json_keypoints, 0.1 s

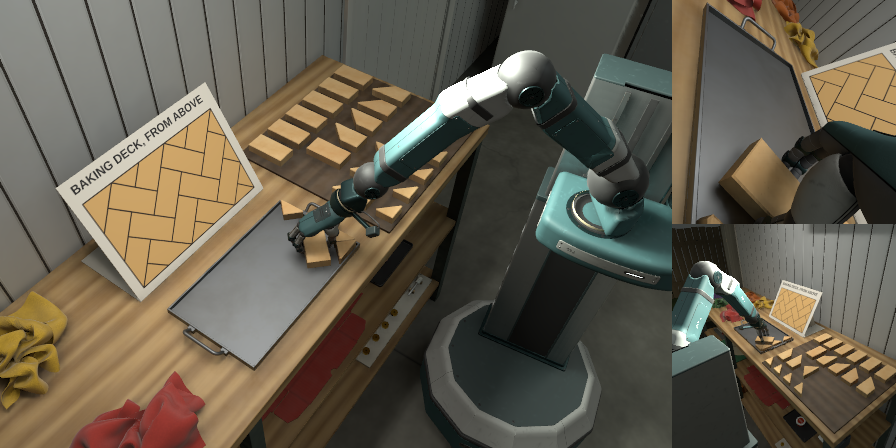R 343 -545 34, -11 -10 -99, 61 -79 1, 47, tips 14 15 124, 21 77 125, 4 77 125. Base. Camera 1103 -131 1114, -59 -28 -76, -46 89 3
{"arm": {"points": [356.6, -533.2, 152.5, 322.5, -518.3, 33.5, 363.8, -571.6, 34.1], "thumb": [14.3, 14.7, 124.2], "index": [21.3, 76.9, 125.1], "middle": [4.0, 77.4, 125.1]}, "base": [0.0, 0.0, 0.000]}

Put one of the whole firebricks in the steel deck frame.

{"arm": {"points": [356.1, -532.8, 143.9, 326.8, -523.8, 25.0, 359.0, -565.1, 25.4], "thumb": [16.0, 39.2, 119.2], "index": [20.8, 61.7, 122.0], "middle": [4.1, 68.1, 122.9]}, "base": [-0.1, 0.0, 0.000]}
